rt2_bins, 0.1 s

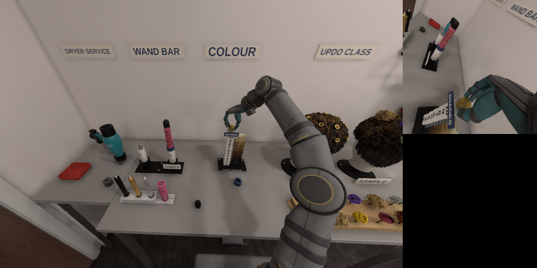R 545 43 259, 0 -1 -100, 66 75 0, 25, tips 13 20 105, 18 57 106, 3 58 105. Base. Camera 28 161 577, 82 3 -58, 3 -100 0

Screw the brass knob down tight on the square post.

0 128 128 128 129 127 129 175 128 128 128 128 127 128 128 124 128 128 128 128
